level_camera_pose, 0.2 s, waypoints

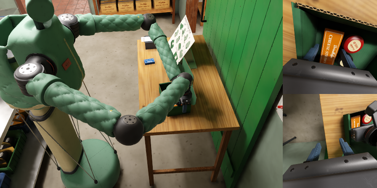R 170 1072 958, 0 100 0, -17 0 99, 60. L 157 1235 1112, 0 100 0, -17 0 98, 70. Base. Camera 1263, -5 70 71, 100 7 0
R542768490500600500483500599060 L539809528500600500483500598070 B500500500

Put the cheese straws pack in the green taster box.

L539797528
